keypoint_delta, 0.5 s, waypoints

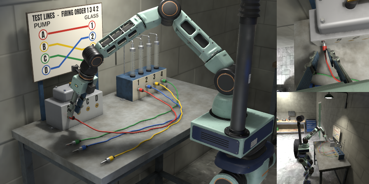R -274 663 1535, -34 91 22, 54 0 84, 34. Base. Camera 1627, 0 35 94, 100 0 0

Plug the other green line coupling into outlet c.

R519487479513502448461500465 B500500500
